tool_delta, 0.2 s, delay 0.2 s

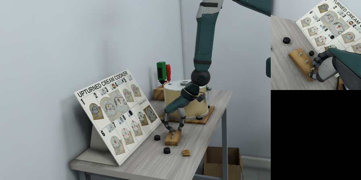R 122 463 1107, 1 100 0, -99 0 14, 21, tips 15 29 124, 24 65 125, 6 65 125. Base. Camera 499, -2 25 97, 100 10 0

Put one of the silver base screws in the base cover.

R500500502500500500495t500504500i500496500m500496500 B500500500
